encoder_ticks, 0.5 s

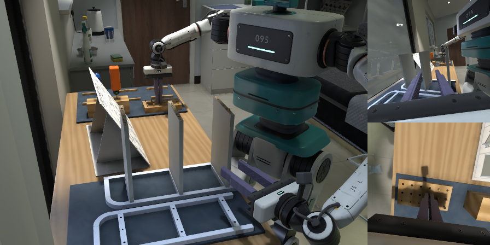R joints 94 137 -114 109 -100 71 -88, 81 -607 56, 0 0 -100, 88 -47 0, 4. L joints 74 49 -113 63 9 86 55, 456 169 198, -17 -99 0, -99 17 1, 45. Torso joints 374. Base. Camera 1042 621 675, -61 -67 -43, -74 68 0
3113,3611,754,3289,910,2853,1046,4,2895,2606,761,2767,2155,3032,2674,45,374,0,0,2048

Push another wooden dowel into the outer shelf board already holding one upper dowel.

3082,3620,819,3312,945,2891,1047,0,2895,2606,761,2766,2155,3032,2674,45,374,0,0,2048
